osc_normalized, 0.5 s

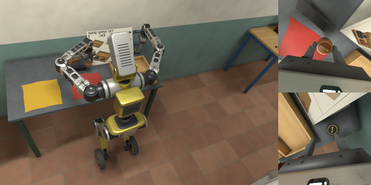R 562 -428 125, 3 11 -99, 95 -30 0, 65. L 490 96 115, 0 0 -100, 30 -95 0, 53. Base. Camera -727 469 1337, 50 -40 -77, -45 -88 17

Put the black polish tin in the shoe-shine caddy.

[0.181, -0.027, -0.197, 0.238, -0.137, -0.712, -0.18, 0.000, -0.628, -0.002, -0.004, 0.004, 0.368, 0.20, 0.000, 0.000, 0.000]
